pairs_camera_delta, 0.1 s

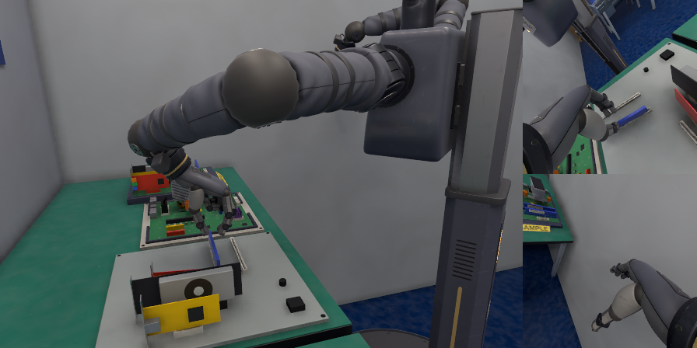R 243 -322 1381, 3 96 29, -80 -15 59, 96, tips 15 -12 123, 21 106 124, 4 106 125, -13 107 122, -28 104 102. L -98 111 744, 3 96 29, -96 11 -24, 16, tips 15 -31 124, 24 -63 126, 6 -62 125, -10 -40 66, -22 -39 59. Base. Camera 388, -3 -96 -29

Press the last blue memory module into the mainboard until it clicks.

R: position x=-1 y=+0 z=+1 | L: position x=+0 y=+8 z=+1 rotation rx=-0.2 ry=+0.0 rz=-0.1 grip=+1 thumb thumb_x=+0 thumb_y=+1 thumb_z=+1 index index_x=+0 index_y=+0 index_z=+0 middle middle_x=+0 middle_y=+0 middle_z=+0 ring ring_x=+0 ring_y=+0 ring_z=+0 little little_x=+0 little_y=+0 little_z=+0 | base forward=+0 left=+0 turn_left=+0.0
